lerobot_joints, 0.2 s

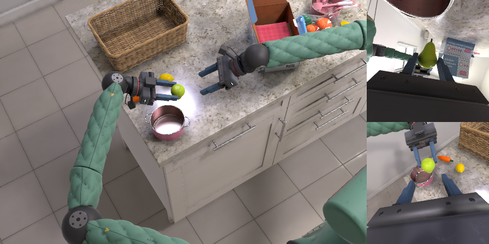R joints 99 44 -94 116 83 -33 18, 764 29 198, 38 75 -55, 88 -47 -3, 68. L joints 89 44 -90 85 -23 75 -85, 815 122 158, -40 -84 -36, 91 -42 -1, 48. Torso joints 620. Camera -45 522 1500, 47 -23 -85, -51 -86 -5
{"right_j1.pos": 99.1, "right_j2.pos": 43.7, "right_j3.pos": -94.2, "right_j4.pos": 115.8, "right_j5.pos": 83.1, "right_j6.pos": -32.9, "right_j7.pos": 17.8, "right_grip.pos": 62, "left_j1.pos": 89.0, "left_j2.pos": 44.3, "left_j3.pos": -90.4, "left_j4.pos": 84.9, "left_j5.pos": -22.6, "left_j6.pos": 75.2, "left_j7.pos": -85.1, "left_grip.pos": 44, "t1.pos": 620.3}

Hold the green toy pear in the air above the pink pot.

{"right_j1.pos": 97.8, "right_j2.pos": 41.3, "right_j3.pos": -94.8, "right_j4.pos": 113.7, "right_j5.pos": 81.5, "right_j6.pos": -29.6, "right_j7.pos": 16.1, "right_grip.pos": 62, "left_j1.pos": 88.5, "left_j2.pos": 44.8, "left_j3.pos": -89.8, "left_j4.pos": 85.3, "left_j5.pos": -21.4, "left_j6.pos": 75.3, "left_j7.pos": -85.5, "left_grip.pos": 41, "t1.pos": 619.2}
